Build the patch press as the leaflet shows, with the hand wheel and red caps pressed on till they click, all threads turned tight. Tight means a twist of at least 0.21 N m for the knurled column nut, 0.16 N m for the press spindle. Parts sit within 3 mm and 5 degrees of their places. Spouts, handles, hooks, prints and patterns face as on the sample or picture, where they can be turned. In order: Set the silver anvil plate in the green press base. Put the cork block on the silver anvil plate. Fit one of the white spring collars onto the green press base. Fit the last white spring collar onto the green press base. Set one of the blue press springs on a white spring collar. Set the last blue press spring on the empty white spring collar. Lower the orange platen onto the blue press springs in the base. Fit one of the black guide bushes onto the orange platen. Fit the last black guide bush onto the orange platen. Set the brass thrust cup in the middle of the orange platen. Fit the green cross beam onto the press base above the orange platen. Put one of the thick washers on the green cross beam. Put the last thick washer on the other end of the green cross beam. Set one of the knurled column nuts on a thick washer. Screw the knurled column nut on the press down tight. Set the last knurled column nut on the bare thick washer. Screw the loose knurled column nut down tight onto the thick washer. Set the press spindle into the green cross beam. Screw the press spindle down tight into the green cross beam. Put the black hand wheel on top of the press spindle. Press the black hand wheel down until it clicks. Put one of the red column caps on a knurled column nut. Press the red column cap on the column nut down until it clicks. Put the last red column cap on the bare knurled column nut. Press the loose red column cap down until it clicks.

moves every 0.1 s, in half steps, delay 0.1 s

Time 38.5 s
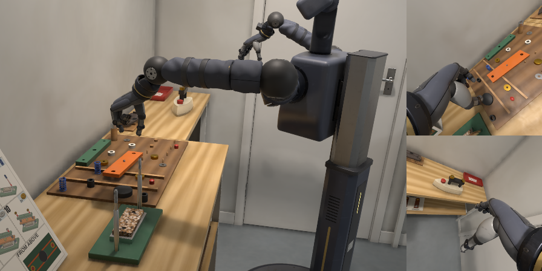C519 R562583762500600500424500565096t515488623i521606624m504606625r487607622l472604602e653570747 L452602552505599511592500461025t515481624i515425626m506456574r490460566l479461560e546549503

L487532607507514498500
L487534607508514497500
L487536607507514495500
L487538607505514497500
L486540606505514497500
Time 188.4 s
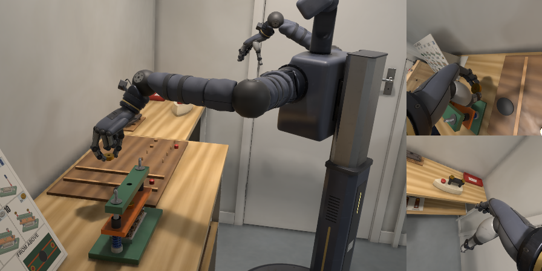C519 R562583762500600500424500565096t515488623i521606624m504606625r487607622l472604602e653570747 L442613527500600500577500563021t515472624i524437625m507436625r490457556l478458551e534562504

L520476424500464500500
L522478425500464500500
L520480424500464500500
L519480425499464499500
L519480425499462499500
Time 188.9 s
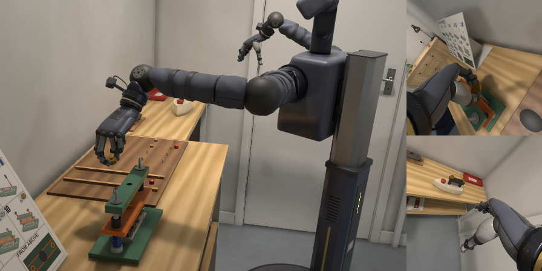C519 R562583762500600500424500565096t515488623i521606624m504606625r487607622l472604602e653570747 L447607507499600501552500585021t515472624i524437625m507436625r490457556l478458551e538560503

L519480425500462500500
L520482424500464500500
L522484425500464500500e500500500
L522486425499464499500e497506500
L519490428497464500500e493504502
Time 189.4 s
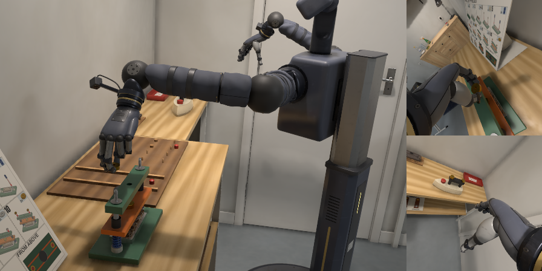C519 R562583762500600500424500565096t515488623i521606624m504606625r487607622l472604602e653570747 L453602487500600501520499598021t515472624i524437625m507436625r490457556l478458551e538559503

L516494431499466501500e489498503
L515500441500472500500
L513504453500478500500
L508510470499486499500
L503512484499492499500
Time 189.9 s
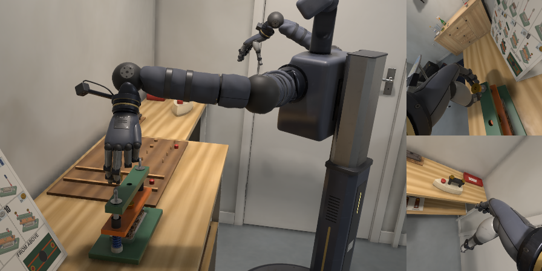C519 R562583762500600500424500565096t515488623i521606624m504606625r487607622l472604602e653570747 L456602472499600501495499600021t515472624i524437625m507436625r490457556l478458551e536559504

hold
L501502499
hold
hold
hold
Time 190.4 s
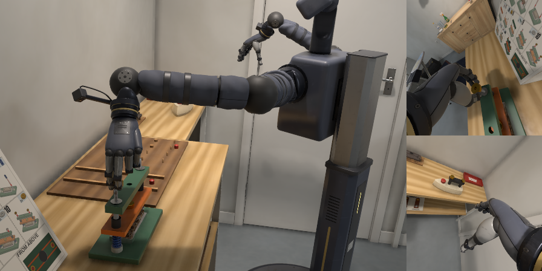C519 R562583762500600500424500565096t515488623i521606624m504606625r487607622l472604602e653570747 L457604469500600500491500600021t515472624i524437625m507436625r490457556l478458551e536559504

L499502501
L497506503
L499510501497500500500
L500510500
L501510501
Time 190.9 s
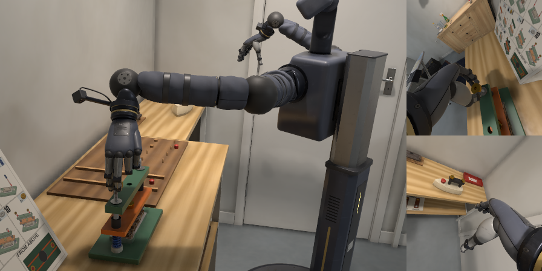C519 R562583762500600500424500565096t515488623i521606624m504606625r487607622l472604602e653570747 L457605469500600499491501600021t515472624i524437625m507436625r490457556l478458551e535560504

L501510501
L500510500
L500510500
L500510500
L500510500
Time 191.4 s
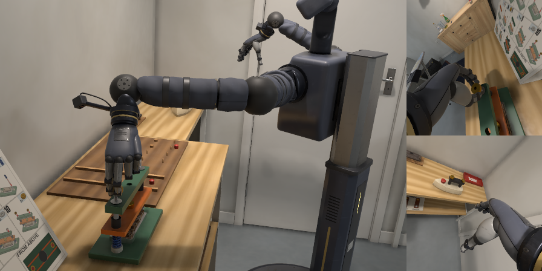C519 R562583762500600500424500565096t515488623i521606624m504606625r487607622l472604602e653570747 L457608470500600499491501600021t515472624i524437625m507436625r490457556l478458551e535560504

L500510500
L501510501
L501508501
L500508500
Li499509497m499511495
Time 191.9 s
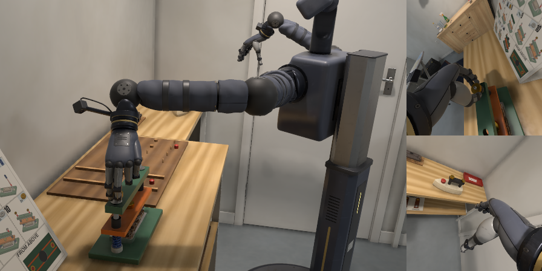C519 R562583762500600500424500565096t515488623i521606624m504606625r487607622l472604602e653570747 L457611470500600499491501600021t515472624i524437625m507436625r490457556l478458551e535561504

hold
hold
L500500500501544499500
L500500500501590499500
L503500500500608500500
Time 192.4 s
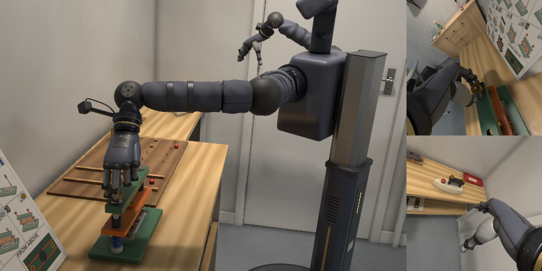C519 R562583762500600500424500565096t515488623i521606624m504606625r487607622l472604602e653570747 L456611470501600499523501597020t516472624i524437625m506436624r490457556l478458551e543560502

L501500499500606500500
L500500500500600500500
L500500500500592500500
L500500500500586500500
L500500500500584500500
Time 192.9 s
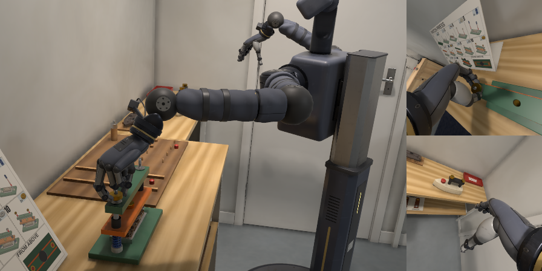C519 R562583762500600500424500565096t515488623i521606624m504606625r487607622l472604602e653570747 L457611470501600499590500543020t517472624i524437625m506436624r490457556l478458551e556565499

L500500500500584500500
L500500497500588500500
L500500497500592500500t499480494
L500500500499572501500
L499500501499536501500
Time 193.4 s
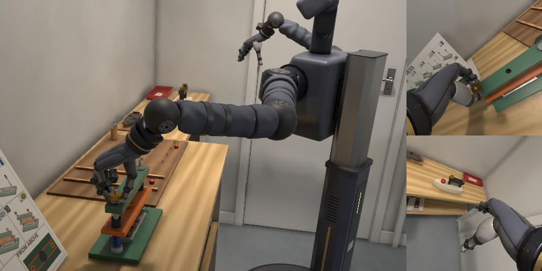C519 R562583762500600500424500565096t515488623i521606624m504606625r487607622l472604602e653570747 L457611470499600500595501470020t517472624i524437625m506437624r490457556l478458551e545574500

hold
L500500500499500499500
hold
Lt499480494i498508498
Lt499490497i499504499m500505498
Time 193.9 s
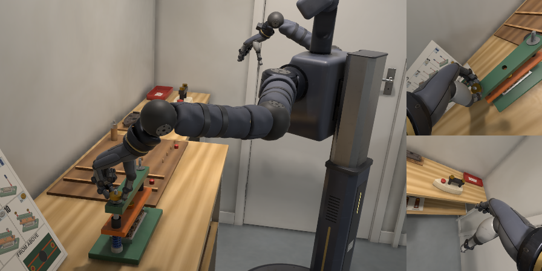C519 R562583762500600500424500565096t515488623i521606624m504606625r487607622l472604602e653570747 L457611470500600499594500466020t516472624i524437625m506436624r490457556l478458551e544574501

L500498497t500501500i500499500m500499500
Lt500502500i500498500m500498500
L499498499500498500500t500503500i500497500m500497500
Lt500503500i500497500m500497500
L500500500500498500500t499508500i500491500m500492500r500501502l500501502
L503500500500474500500t499515500i500483500m500484501r500501503l500501503
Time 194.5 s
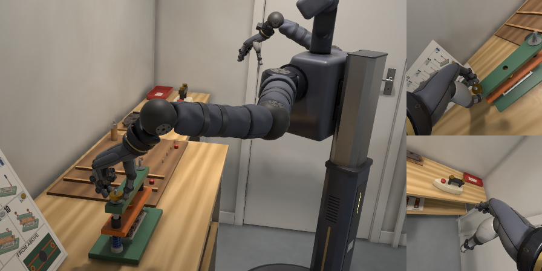C519 R562583762500600500424500565096t515488623i521606624m504606625r487607622l472604602e653570747 L456611469499600499594500467031t516478624i524432625m506431625r490458556l478458551e544574501

L503500500500436500500i500484500m500485501r500502507l501503504
L503500500500416500500r500501506l501502505
L501498501500414500500i499496500m500496500l500500504
L499498501500416503500r500500502l500500503
L497502503500416503500r500500502e509458502
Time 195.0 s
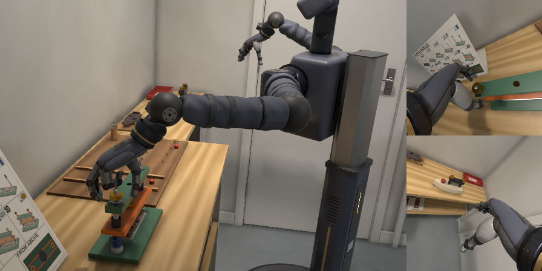C519 R562583762500600500424500565096t515488623i521606624m504606625r487607622l472604602e653570747 L457611469500600498594500535060t515491624i524416625m506416625r490459563l478460557e556565499

L499502501501416501500r500500502l500500502
L500500500501412501500r500500502e468472506
L499498499501404501500t500499500l501500501
L497498500500396503500
L497500500499390501500
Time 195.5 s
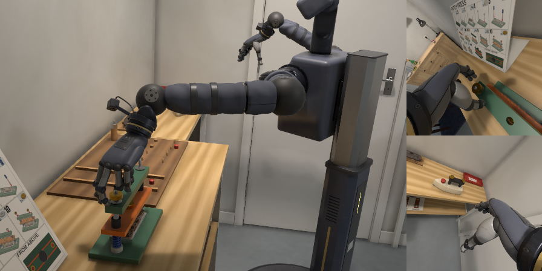C519 R562583762500600500424500565096t515488623i521606624m504606625r487607622l472604602e653570747 L457611469499600499536501593060t515491624i523416625m506416625r490460566l479461559e547558501

L499502501500402500500
L500502503501444499500
L501500501501480499500
hold
L503498500500500500500
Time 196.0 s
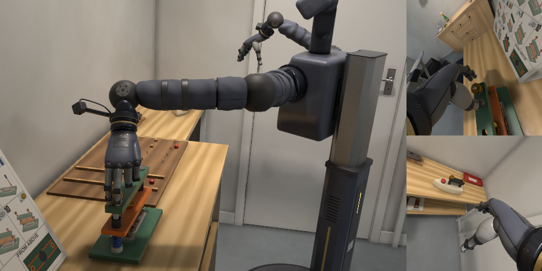C519 R562583762500600500424500565096t515488623i521606624m504606625r487607622l472604602e653570747 L456611470500600499491501600060t515491624i523416625m506416625r490460566l479461559e535558504

L500502497
L501504490
L495506482
L474504472
L463500467
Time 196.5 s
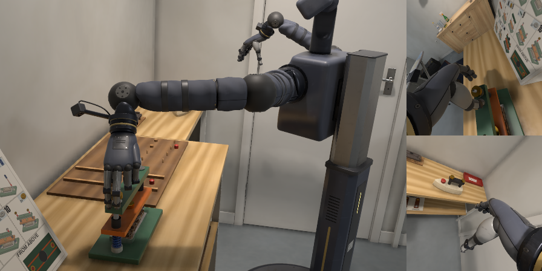C519 R562583762500600500424500565096t515488623i521606624m504606625r487607622l472604602e653570747 L455612466500600499491501600060t515491624i523416625m506416625r490460566l479461559e532559505

L483500474
L512502489
L533500505
L539496514
L541498502t497499500
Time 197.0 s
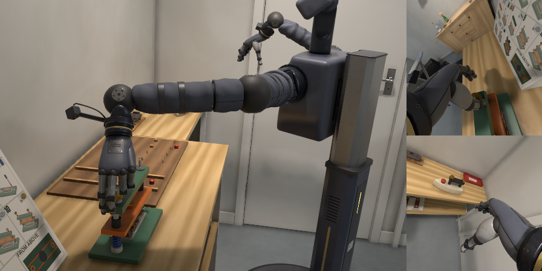C519 R562583762500600500424500565096t515488623i521606624m504606625r487607622l472604602e653570747 L455612464500600499491501600061t519492624i523416625m506416625r490460566l479461559e532559505

L536500484t495498500
L524500468t494496500
L509500460t495493500
L488502462t499490500
L469502475t503490500
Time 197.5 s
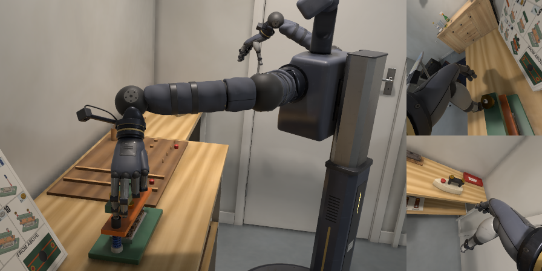C519 R562583762500600500424500565096t515488623i521606624m504606625r487607622l472604602e653570747 L461612457500600499491501600063t509493624i523416625m506416625r490460566l479461559e537559504

L459502495t506492500
L461502516t507496501
L472502534t508501501
L488502543t507507501
L509504543t504513501
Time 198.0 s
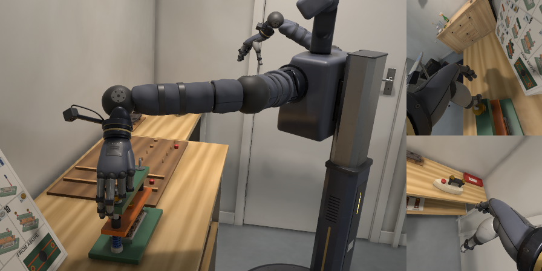C519 R562583762500600500424500565096t515488623i521606624m504606625r487607622l472604602e653570747 L454612460500600499491501600044t520475623i523416625m506416625r490460566l479461559e531560505

L527504533t498518501
L541500508t493517501
L543498485t491511500
L528498469t490504499
R500498497 L509502460t492498499
